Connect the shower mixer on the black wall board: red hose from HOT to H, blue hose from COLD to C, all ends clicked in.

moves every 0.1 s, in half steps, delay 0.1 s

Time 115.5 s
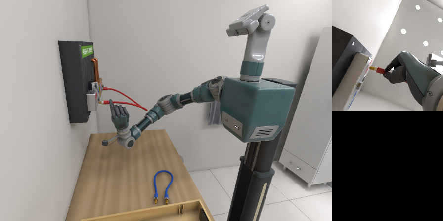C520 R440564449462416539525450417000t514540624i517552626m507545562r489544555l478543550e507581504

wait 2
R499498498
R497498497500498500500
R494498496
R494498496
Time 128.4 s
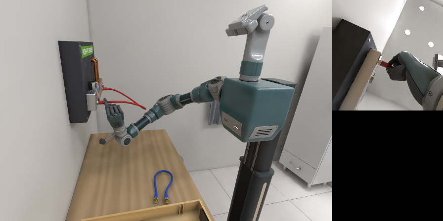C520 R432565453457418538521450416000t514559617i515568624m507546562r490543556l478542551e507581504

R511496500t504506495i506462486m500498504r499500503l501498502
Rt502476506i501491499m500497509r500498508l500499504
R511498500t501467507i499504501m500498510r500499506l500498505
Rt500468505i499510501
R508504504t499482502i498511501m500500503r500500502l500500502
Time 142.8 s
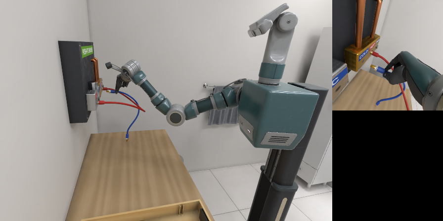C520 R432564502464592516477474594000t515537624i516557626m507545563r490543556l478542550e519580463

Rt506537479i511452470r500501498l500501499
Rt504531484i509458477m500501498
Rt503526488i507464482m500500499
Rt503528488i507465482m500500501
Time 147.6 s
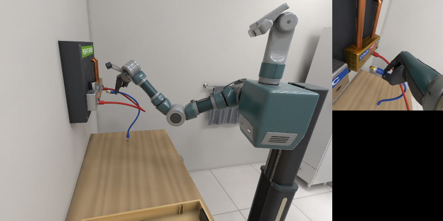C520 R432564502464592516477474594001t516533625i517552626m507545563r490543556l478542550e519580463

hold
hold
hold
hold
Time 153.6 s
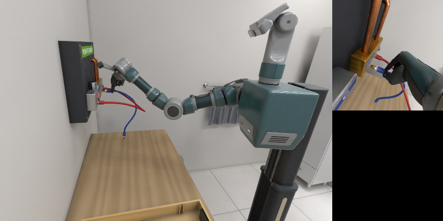C520 R426563502470594520480474594000t515537623i516556626m507545563r490543556l478542550e515571463

hold
Ri515442450
hold
hold
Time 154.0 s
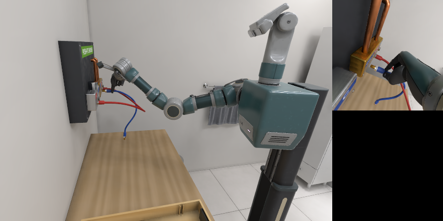C520 R426563502470594520480474594000t515537623i516556626m507545563r490543556l478542550e515571463

Ri515442450
hold
hold
Ri515442450
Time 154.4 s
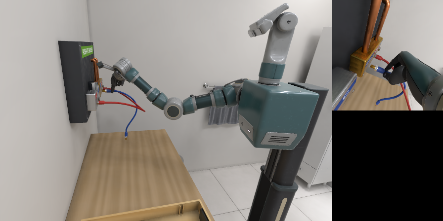C520 R426563502470594520480474594000t515537623i516556626m507545563r490543556l478542550e515571463

hold
hold
Ri515442450
hold
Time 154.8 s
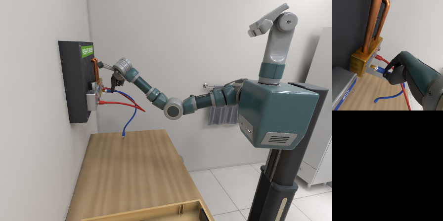C520 R426563502470594520480474594000t515537623i516557626m507545563r490543556l478542550e515571463

hold
Ri515442450
hold
Ri515442450
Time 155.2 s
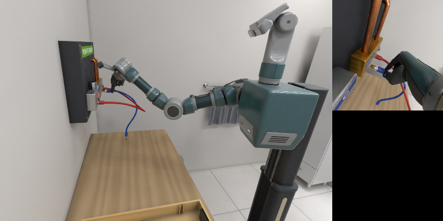C520 R426563502470594520480474594000t515537623i516557626m507545563r490543556l478542550e515571463

hold
Ri515442450
hold
Ri515442450
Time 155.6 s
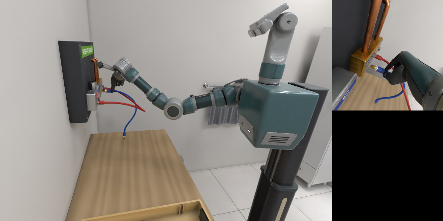C520 R426563502470594520480474594000t515537623i516557626m507545563r490543556l478542550e515571463

hold
Ri515442450
hold
Ri515442450
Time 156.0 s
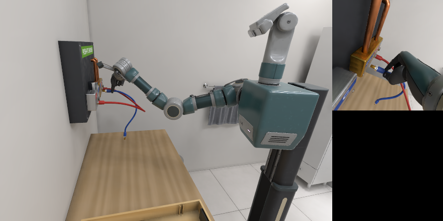C520 R426563502470594520480474594000t515537623i516557626m507545563r490543556l478542550e515571463

hold
Ri515442450
hold
Ri515442450
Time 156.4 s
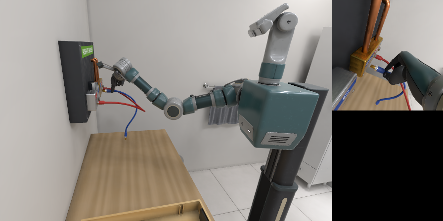C520 R426563502470594520480474594000t515537623i516557626m507545563r490543556l478542550e515571463

hold
Ri515442450
hold
Ri515442450
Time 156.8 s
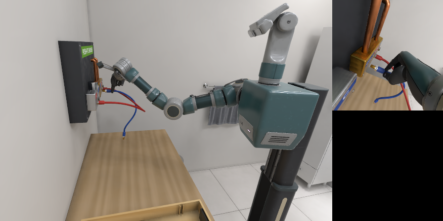C520 R426563502470594520480474594000t515537623i516557626m507545563r490543556l478542550e515571463

hold
Ri515442450
hold
Ri515442450
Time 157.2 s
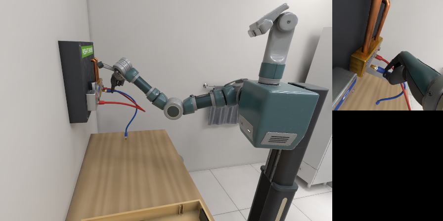C520 R426563502470594520480474594000t515537623i516557626m507545563r490543556l478542550e515571463

hold
Ri515442450
hold
Ri515442450
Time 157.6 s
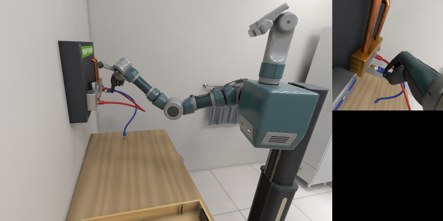C520 R426563502470594520480474594000t515537623i516557626m507545563r490543556l478542550e515571463

hold
Ri515442450
hold
Ri515442450
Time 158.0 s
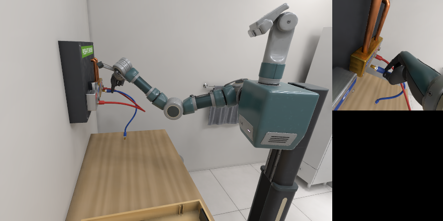C520 R426563502470594520480474594000t515537623i516557626m507545563r490543556l478542550e515571463

hold
Ri515442450
hold
Ri515442450
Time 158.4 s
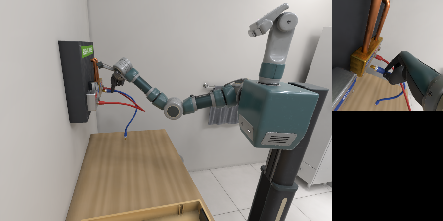C520 R426563502470594520480474594000t515537623i516557626m507545563r490543556l478542550e515571463

hold
Ri515442450
hold
Ri515442450
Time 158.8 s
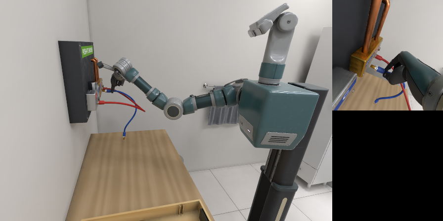C520 R426563502470594520480474594000t515537623i516557626m507545563r490543556l478542550e515571463

hold
R500498494i515442450
R498498490
R498498490i515442450
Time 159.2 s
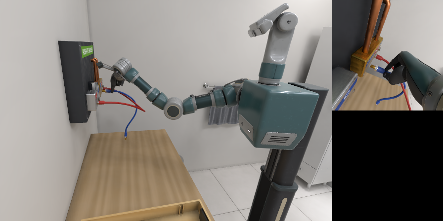C520 R426563502471594519480474594000t515537623i516557626m507545563r490543556l478542550e515571462

hold
R501496497i515442450
R499496496
R496498495i515442450
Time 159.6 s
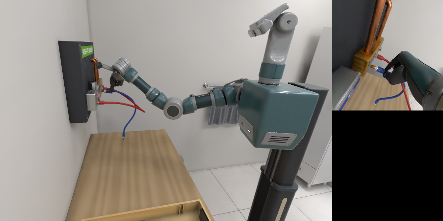C520 R425563501470594520480474594000t515537623i516557626m507545563r490543556l478542550e515570462

R493498494
R494498496i515442450
R497498497
R499498496
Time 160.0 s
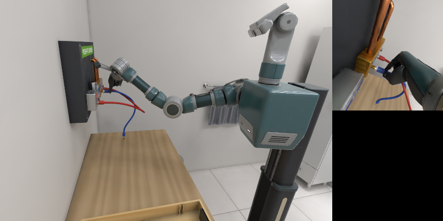C520 R423563501471594520480474594000t515537623i516557626m507545563r490543556l478542550e514569461

Ri515442450
hold
hold
Ri515442450
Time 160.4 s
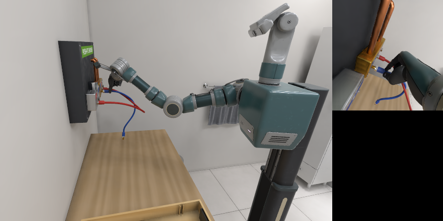C520 R423563501471594520480474594000t515537623i516557626m507545563r490543556l478542550e514568461

hold
Ri515442450
hold
Ri515442450
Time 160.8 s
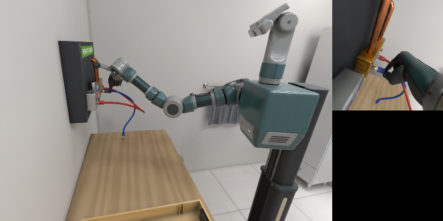C520 R423563501471594520480474594000t515538623i516557626m507545563r490543556l478542550e514568461

hold
Ri515442450
hold
Ri515442450
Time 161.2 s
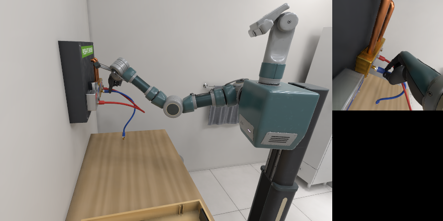C520 R423563501471594520480474594000t515538623i516557626m507545563r490543556l478542550e514568461

hold
Ri515442450
hold
Ri515442450
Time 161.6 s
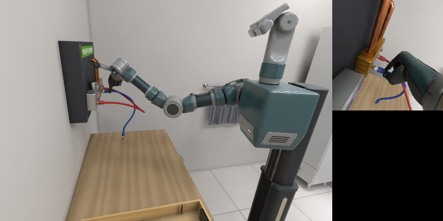C520 R423563501471594520480474594000t515538623i516557626m507545563r490543556l478542550e514568461

hold
Ri515442450
hold
Ri515442450
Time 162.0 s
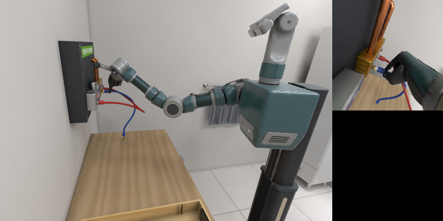C520 R423563501471594520480474594000t515538623i516557626m507545563r490543556l478542550e514568461

R502496493
R501496491501500502500i515442450
R497498493501498502500
R493498492500494500500i515442450
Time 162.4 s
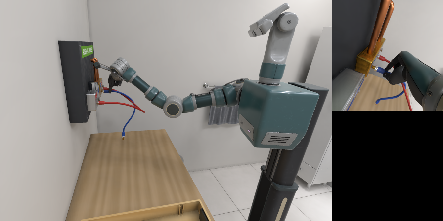C520 R423563500470593520480474594000t515538623i516557626m507545563r490543556l478542550e514568461

R491498493500494500500
R491496493500494500500i515442450
R493498492
Ri515442450
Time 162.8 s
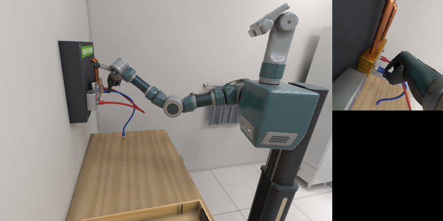C520 R422563500471594519477474594000t515538623i516557626m507545563r490543556l478542550e514568461

hold
Ri515442450
hold
Ri515442450
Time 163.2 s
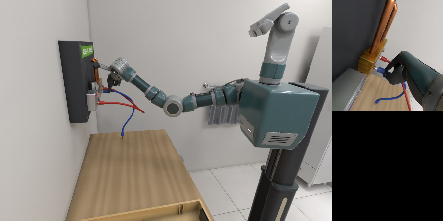C520 R422563500471594519477474594000t515538623i516557626m507545563r490543556l478542550e514568461

hold
Ri515441450
hold
hold
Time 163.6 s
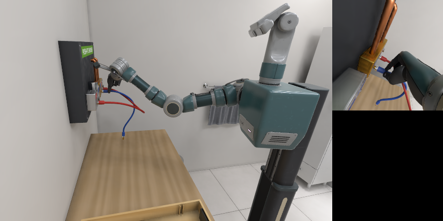C520 R422563500471594519477474594000t515538623i516557626m507545563r490543556l478542550e514567461

hold
hold
Ri515441450
hold
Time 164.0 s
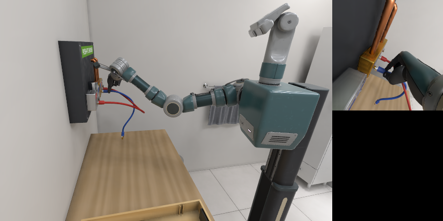C520 R422563500471594519477474594000t515538623i516557626m507545563r490543556l478542550e514567461

hold
hold
hold
Ri515441450
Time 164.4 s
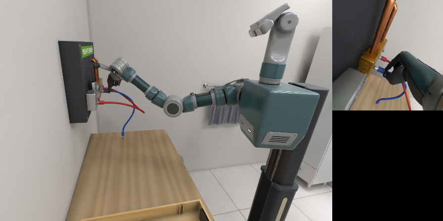C520 R422563500471594519477474594000t515538623i516557626m507545563r490543556l478542550e514567461

hold
hold
hold
Ri515441450
